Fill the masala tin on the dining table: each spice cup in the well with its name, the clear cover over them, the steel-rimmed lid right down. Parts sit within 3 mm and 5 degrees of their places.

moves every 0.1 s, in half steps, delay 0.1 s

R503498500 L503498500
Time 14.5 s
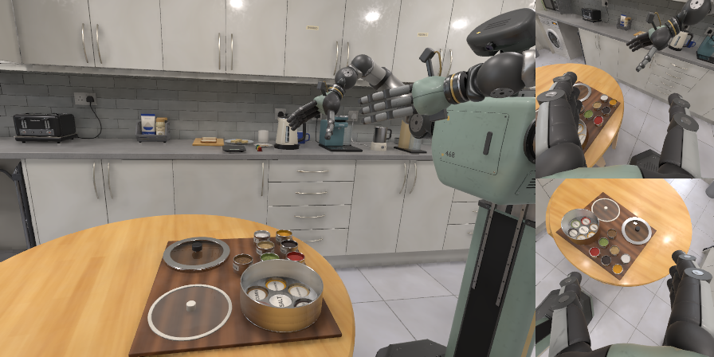C515 R533524503445573460427481566126t500425645i523574647m500574647r477574647e620475591 L569503434445529578581496559126t500576645i523426647m500426647r477426647e626532326

Rt500503500i500496500m500496500r500496500 L493494488500494500500
Rt500507500i500493500m500493500r500493500 L476486470500486503500
Rt500510500i500491500m500491500r500491500 L464480453502480504500
Rt500510500i500490500m500490500r500490500 L457478441502476504500
Rt500509500i500490500m500490500r500490500 L454474429500470503500
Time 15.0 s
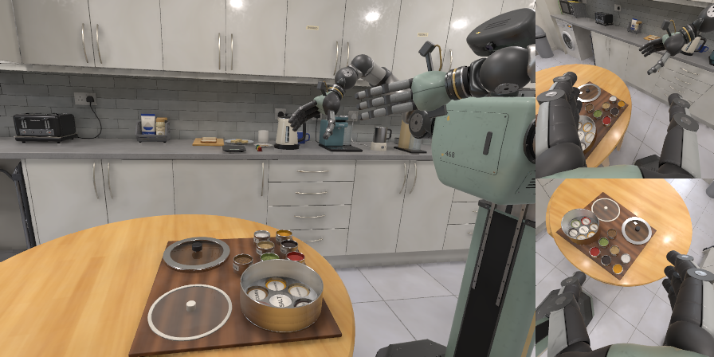C515 R533524503445573460427481566114t500433646i523565647m500565647r477565647e620475591 L563500427436527572574496567126t500576645i523426647m500426647r477426647e628530325

Rt500507499i500489499m500489499r500489499 L455470422499468504500
Rt500506499i500489499m500489499r500489499 L458468419500468506500
Rt500506500i500489500m500489500r500489500 L463470422500470506500
Rt500507499i500490500m500490500r500490500 L472474427500474506500
Rt500508499i500489500m500489500r500489500 L480476437502478504500
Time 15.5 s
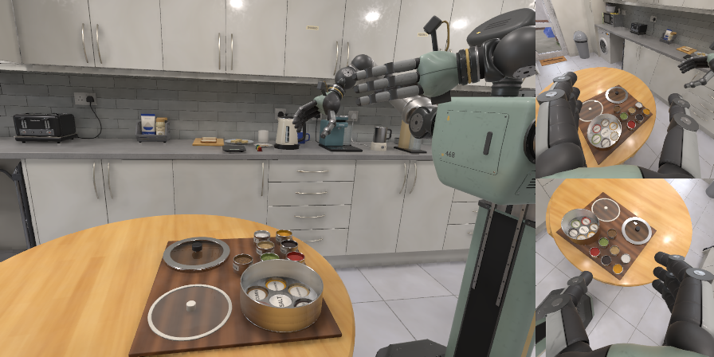C515 R533523503445573460427481566088t500443645i523548646m500548646r477548646e620475591 L550493405417525551552499585126t500576645i523426647m500426647r477426647e633525321

Rt500509500i500495500m500495500r500495500 L487484458500484503500
Rt500510500i500495500m500495500r500495500 L497492483
Rt500510500 L501498499
Rt500501500
Rt500511499i500492499m500492499r500492499
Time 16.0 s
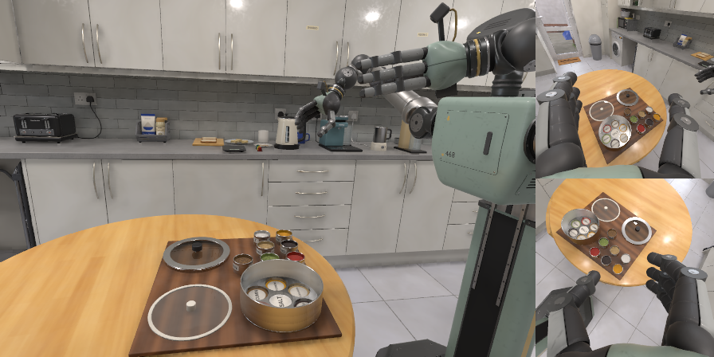C515 R533523503445573460427481566067t500455645i523540646m500540646r477540646e620475591 L547490397413523543544500590126t500576645i523426647m500426647r477426647e636523320

Rt500502500i500499500m500499500r500499500
Rt500501500
R504498501t500501501 L504498501
Rt500501500
Rt500502500 L504496501
R503496500
